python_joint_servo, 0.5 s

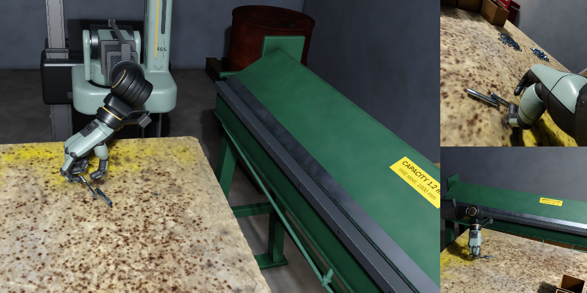R joints 1 99 98 98 -37 -81 71, 707 -117 913, 9 -4 -99, 33 -94 7, 10, tips 17 29 106, 18 64 108, 6 44 74, -10 40 66. Torso joints 503. Camera 1639 -140 1544, -82 29 -49, 27 96 10
arm.servo_j([0.015, 1.728, 0.098, 0.098, -0.650, -1.409, 1.240])
arm.gripper.move(0.010)
arm.move_thumb(0.017, 0.029, 0.106)
arm.move_index(0.018, 0.064, 0.108)
arm.move_middle(0.006, 0.044, 0.074)
arm.move_ring(-0.010, 0.040, 0.066)
torso.move(0.503)

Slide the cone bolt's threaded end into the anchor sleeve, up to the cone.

arm.servo_j([0.008, 1.700, 0.100, 0.100, -0.658, -1.412, 1.278])
arm.gripper.move(0.011)
arm.move_thumb(0.017, 0.028, 0.106)
arm.move_index(0.017, 0.064, 0.107)
